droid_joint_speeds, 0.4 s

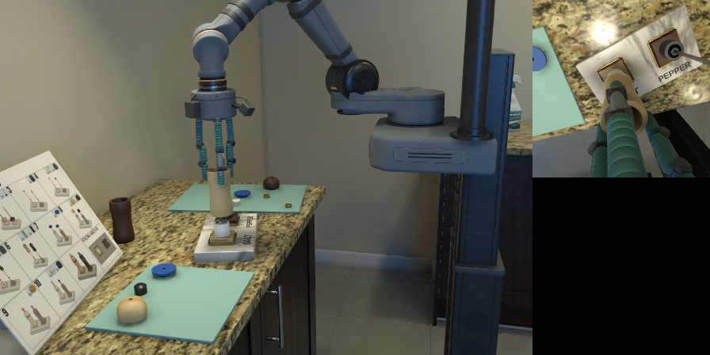R joints -4 -35 28 104 -15 55 -5, 496 242 193, 0 0 -100, 51 -86 0, 52. Torso joints 918. Base. Camera 35 1336 512, 29 -92 -27, -96 -29 -4

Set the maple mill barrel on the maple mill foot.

[0.02, -0.04, 0.05, 0.07, 0.04, -0.18, 0.01, 0.67, 0.000, 0.000, 0.000, 0.000]
